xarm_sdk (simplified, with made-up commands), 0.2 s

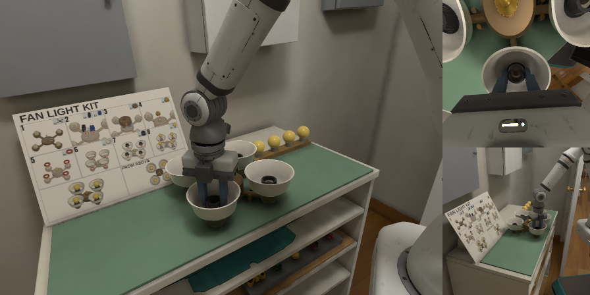R 494 0 74, 0 0 -100, -97 -23 0, 35. Base. Camera 216 378 429, 49 -76 -43, -85 -52 -7
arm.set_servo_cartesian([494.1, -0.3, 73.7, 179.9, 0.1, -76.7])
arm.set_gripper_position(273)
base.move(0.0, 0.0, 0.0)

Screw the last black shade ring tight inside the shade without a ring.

arm.set_servo_cartesian([493.8, -1.0, 74.5, 179.9, 0.1, -76.8])
arm.set_gripper_position(0)
base.move(0.1, 0.0, 0.0)
